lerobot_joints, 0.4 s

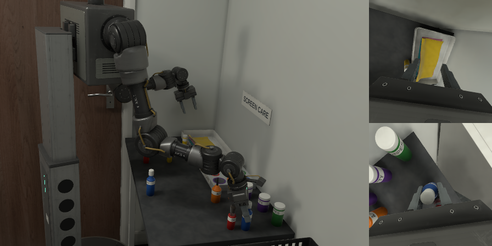R joints 9 4 52 83 1 -70 -14, 400 -604 58, 28 -24 -93, -65 -76 0, 33. L joints 25 -6 -8 86 5 -91 76, 621 153 199, 33 -10 -94, 89 -29 35, 55. Torso joints 917. Base. Camera -414 -1382 797, 51 78 -34, 85 -52 7
{"right_j1.pos": 9.4, "right_j2.pos": 3.6, "right_j3.pos": 52.4, "right_j4.pos": 83.0, "right_j5.pos": 1.4, "right_j6.pos": -70.1, "right_j7.pos": -14.3, "right_grip.pos": 30, "left_j1.pos": 24.6, "left_j2.pos": -6.4, "left_j3.pos": -7.7, "left_j4.pos": 85.7, "left_j5.pos": 5.4, "left_j6.pos": -90.8, "left_j7.pos": 76.1, "left_grip.pos": 50, "t1.pos": 917.0, "forward.pos": 0.0, "left.pos": 0.0, "turn_left.pos": 0.0}

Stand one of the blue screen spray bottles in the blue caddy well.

{"right_j1.pos": 9.3, "right_j2.pos": 3.5, "right_j3.pos": 52.0, "right_j4.pos": 84.3, "right_j5.pos": 1.7, "right_j6.pos": -71.3, "right_j7.pos": -14.2, "right_grip.pos": 26, "left_j1.pos": 24.6, "left_j2.pos": -6.4, "left_j3.pos": -7.6, "left_j4.pos": 85.7, "left_j5.pos": 5.4, "left_j6.pos": -90.9, "left_j7.pos": 76.1, "left_grip.pos": 50, "t1.pos": 917.0, "forward.pos": 0.0, "left.pos": 0.0, "turn_left.pos": 0.0}
